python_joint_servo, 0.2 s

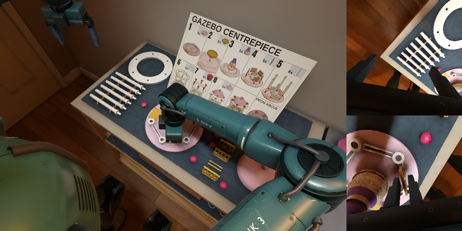R joints 96 23 -110 106 -89 72 138, 398 -57 65, -1 -1 -100, -82 -57 1, 17. L joints 102 68 -89 100 -83 101 -117, 439 364 229, 0 -1 -100, 50 -86 1, 110. Torso joints 372. Base. Camera 168 -213 647, 43 30 -85, 57 -82 0
right.servo_j([1.670, 0.406, -1.922, 1.858, -1.562, 1.255, 2.400])
right.gripper.move(0.017)
left.servo_j([1.782, 1.187, -1.549, 1.752, -1.448, 1.764, -2.035])
left.gripper.move(0.110)
torso.move(0.372)
base.move(0.000, 0.000, 0.000)

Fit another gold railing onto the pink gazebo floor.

right.servo_j([1.697, 0.423, -1.902, 1.871, -1.532, 1.281, 2.397])
